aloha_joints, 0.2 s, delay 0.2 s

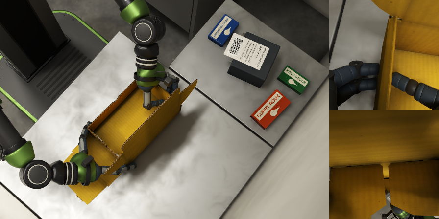R joints 14 6 63 74 -53 148, 518 -128 808, 0 83 -56, -100 0 0, 126, tips 0 -85 139, 12 85 140, -12 88 137. L joints -10 -3 80 52 -46 61, 550 82 798, 60 -3 -80, 1 -100 5, 12, tips 0 16 127, 12 -13 129, -12 -14 129. Torso joints 721. Base. Camera 764 -189 2030, -16 19 -97, 76 65 1
[-0.182, -0.059, 1.404, 0.915, -0.802, 1.059, 0.10, 0.000, 0.016, 0.127, 0.012, -0.013, 0.129, -0.012, -0.014, 0.129, 0.245, 0.096, 1.100, 1.284, -0.933, 2.582, 1.00, 0.000, -0.085, 0.139, 0.012, 0.085, 0.140, -0.012, 0.088, 0.137, 0.721, 0.000, 0.000, 0.000]

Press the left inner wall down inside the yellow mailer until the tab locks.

[-0.177, -0.038, 1.323, 0.964, -0.776, 0.996, 0.00, 0.000, 0.009, 0.124, 0.012, -0.010, 0.128, -0.012, -0.009, 0.128, 0.246, 0.098, 1.096, 1.288, -0.934, 2.577, 1.00, 0.000, -0.069, 0.146, 0.012, 0.064, 0.148, -0.012, 0.082, 0.140, 0.720, 0.000, 0.000, -0.001]
